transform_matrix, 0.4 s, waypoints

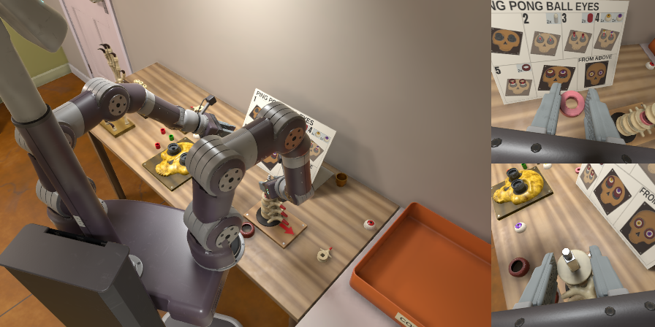R 405 -238 192, 58 50 -64, 64 -77 -2, 43. L 535 -80 271, 51 -64 -58, -78 -62 0, 32. Base. Camera -368 -417 1093, 67 22 -71, 27 -96 -5
right matrix: 0.499 0.641 0.584 0.405 0.398 -0.768 0.502 -0.238 0.770 -0.018 -0.638 0.192; gripper: 0.043
left matrix: 0.358 -0.784 0.507 0.535 -0.452 -0.620 -0.641 -0.080 0.817 0.000 -0.577 0.271; gripper: 0.032
base: 0.000 0.000 0.000

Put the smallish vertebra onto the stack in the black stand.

right matrix: 0.501 0.638 0.585 0.404 0.401 -0.770 0.497 -0.238 0.767 -0.015 -0.641 0.172; gripper: 0.039
left matrix: 0.357 -0.785 0.507 0.534 -0.452 -0.620 -0.641 -0.080 0.817 0.000 -0.576 0.272; gripper: 0.028
